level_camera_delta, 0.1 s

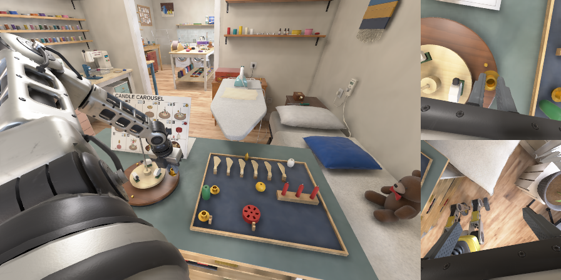R 405 84 -166, 0 100 0, 64 0 -77, 110. L -151 467 484, 8 97 25, 96 -1 -29, 19. Base. Head 50 34. Camera 538, 0 56 83, 100 0 0

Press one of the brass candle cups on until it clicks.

R500500500 L496504516500500500481
